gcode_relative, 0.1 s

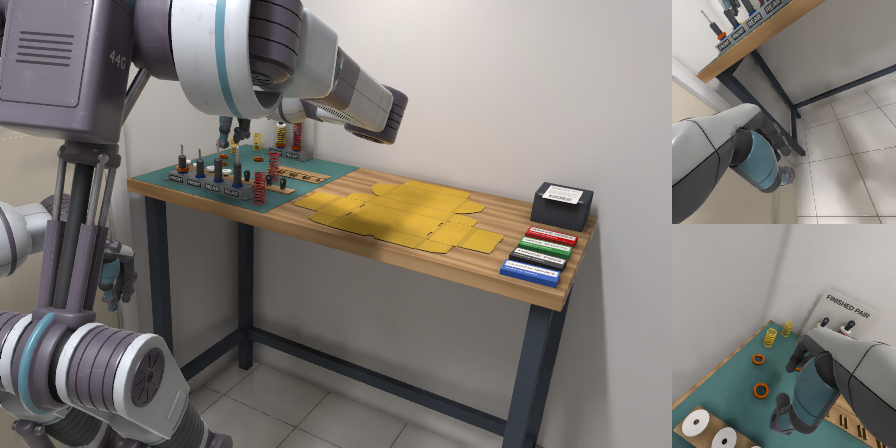R 804 102 915, 6 18 -98, 98 -20 2, 24, tips 24 27 133, 25 89 135, 8 55 93. L 274 169 688, 0 0 -100, -100 0 0, 20, tips 22 -38 153, 30 -78 154, 6 -78 154. Base. Camera -753 -479 1333, 92 16 -36, 19 -98 6

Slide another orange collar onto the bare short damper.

T1 G91 G1 X0.0 Y0.0 Z0.0 A0.0 B0.0 C0.0 S24.4
T2 G91 G1 X0.0 Y0.0 Z0.0 A0.0 B0.0 C0.0 S20.2
